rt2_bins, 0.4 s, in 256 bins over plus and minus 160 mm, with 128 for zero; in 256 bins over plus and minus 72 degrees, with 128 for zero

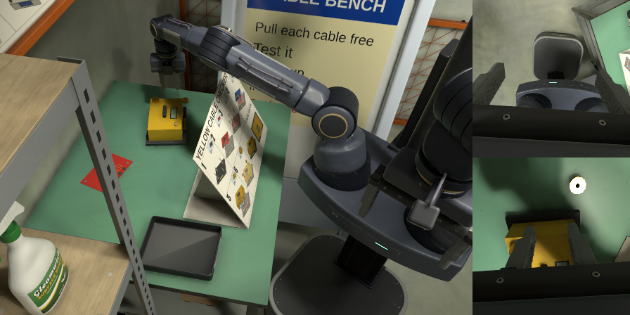R 110 -793 105, 0 0 -100, -72 70 0, 38. L 437 90 510, 0 0 -100, 0 -100 0, 110. Base. Camera 828 98 987, -52 -42 -74, -66 75 4

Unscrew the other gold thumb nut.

0 164 124 134 127 128 48 167 128 128 128 128 128 128 0 128 128 128
